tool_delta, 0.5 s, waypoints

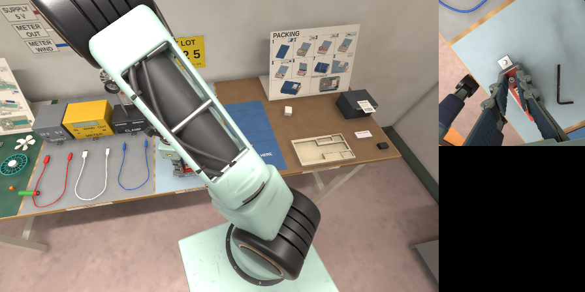R -146 697 381, 0 100 1, 12 -1 99, 17. Base. Camera 754, 0 83 56, 100 0 0

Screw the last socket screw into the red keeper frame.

R486537484500500495508 B500500500
